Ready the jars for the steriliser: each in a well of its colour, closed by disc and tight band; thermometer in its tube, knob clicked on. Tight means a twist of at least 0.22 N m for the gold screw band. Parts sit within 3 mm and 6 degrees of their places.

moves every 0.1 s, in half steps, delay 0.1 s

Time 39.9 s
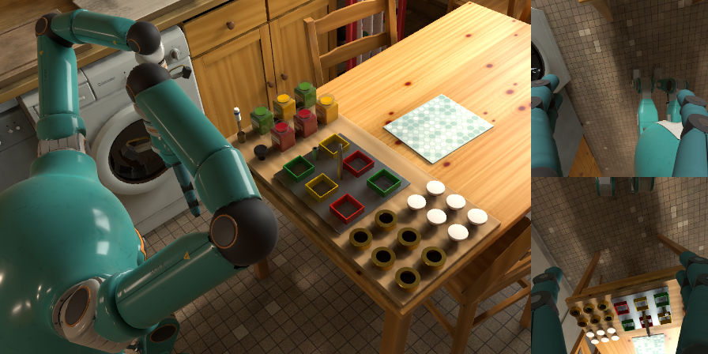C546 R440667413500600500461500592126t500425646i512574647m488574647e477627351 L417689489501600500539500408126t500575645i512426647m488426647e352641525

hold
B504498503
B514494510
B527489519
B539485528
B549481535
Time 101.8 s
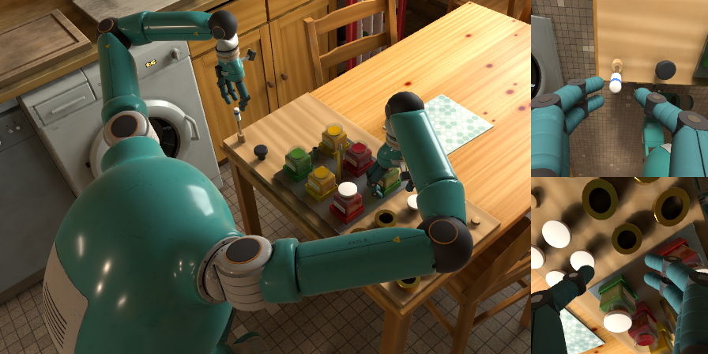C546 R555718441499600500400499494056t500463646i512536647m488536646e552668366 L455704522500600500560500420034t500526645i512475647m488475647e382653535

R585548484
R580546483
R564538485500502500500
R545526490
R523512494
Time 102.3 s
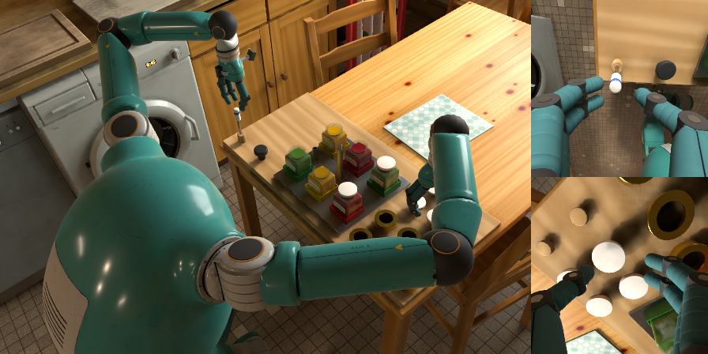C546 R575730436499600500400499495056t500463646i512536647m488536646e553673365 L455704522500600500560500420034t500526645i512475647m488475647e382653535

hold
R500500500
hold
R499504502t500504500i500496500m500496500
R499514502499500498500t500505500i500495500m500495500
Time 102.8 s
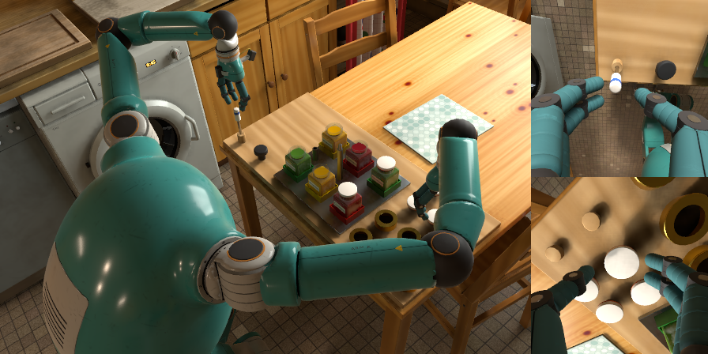C546 R577731436500600500400500495055t500463646i512535647m488536646e553673365 L455704522500600500560500420034t500526645i512475647m488475647e383653535

R499524502t500505500i500495500
R498526501t500505500i500495500m500495500
R500522500t500505500i500495500m500495500
R500512500t500505500i500495500m500495500
Rt500505500i500495500m500495500
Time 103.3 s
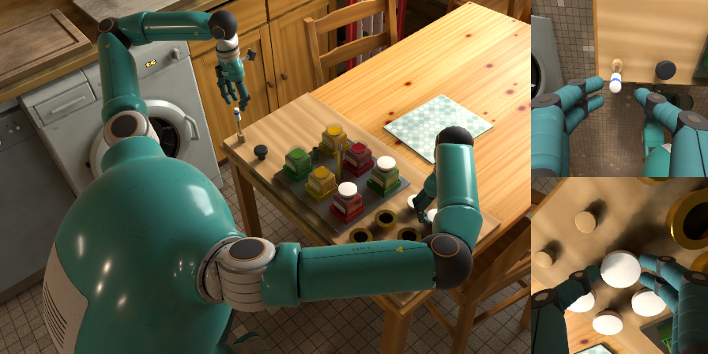C546 R577736436500600500400500495041t500471646i512528647m488529647e553675365 L455704522500600500560500420034t500526645i512475647m488475647e383653535

Rt500501500i500499500m500499500
Rt500505498i500496499m500497499
Rt500510497i500493498m500494498
Rt500512497i500492498m500492498
R500496500i500492498
R498488501t500511497i500491498m500492498
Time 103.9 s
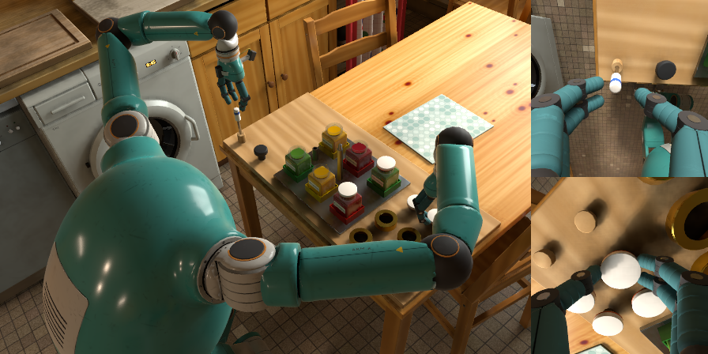C546 R577736436500600500400500495038t500473645i512527647m488527646e553675365 L455704522500600500560500420034t500526645i512475647m488475647e383653535

R494470508
R486454518
R469440539
R453434556
R445432566e493466560
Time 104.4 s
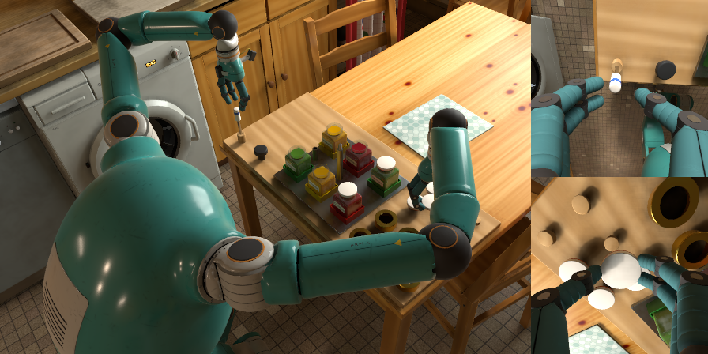C546 R570723443500600500400500495038t500473645i512527647m488527646e552671371 L455704522500600500560500420034t500526645i512475647m488475647e383653535

R447436566
R450446561
R451464558
R447478566
R437492576
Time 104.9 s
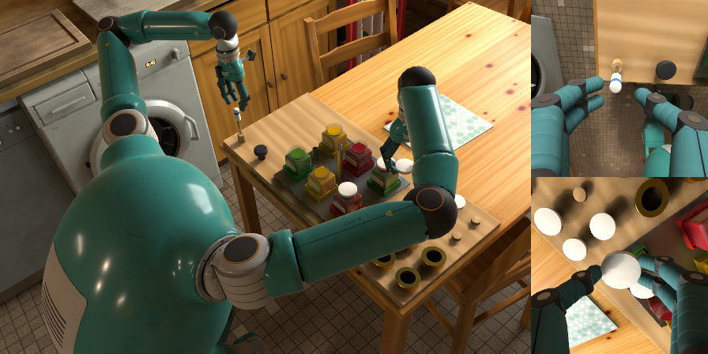C546 R557711461500600500400500495038t500473645i512527647m488527646e549665388 L455704522500600500560500420034t500526645i512475647m488475647e382652535

R431498584e472492582
R431500584
R436498579
R445500568
R461512547
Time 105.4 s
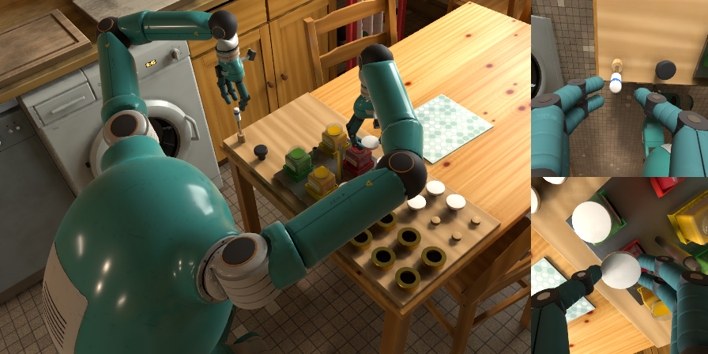C546 R540711482500600499400500495038t500473645i512527647m488527646e540664409 L455704522500600500560500420034t500526645i512475647m488475647e383653535

R477520529
R491516513
hold
hold
hold
R500510500
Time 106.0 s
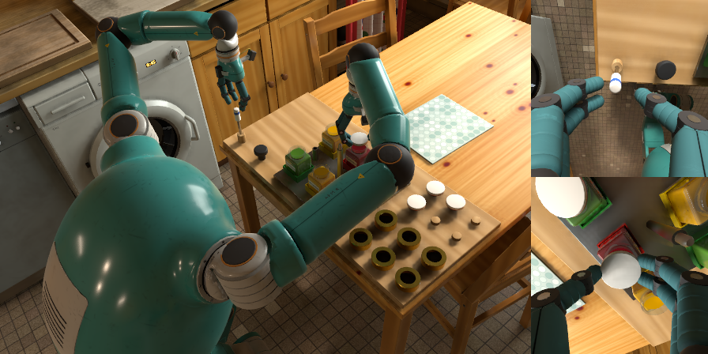C546 R536714486500600500400500495038t500473645i512527647m488527646e538666412 L455704522500600500560500420034t500526645i512475647m488475647e382653535

R500520500
R498524501
R498522501
R500514500
hold
